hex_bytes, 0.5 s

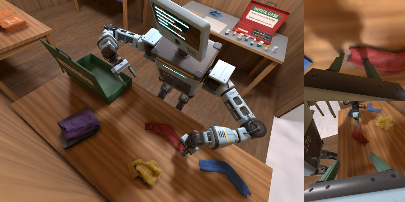R -66 692 656, 63 64 -44, -59 3 -81, 90. L 310 920 298, -5 100 8, -60 -9 79, 59. Base. Camera 941, 9 81 58, 99 -11 0

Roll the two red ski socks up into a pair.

8008008008008008002E5800801828800800800777800800800
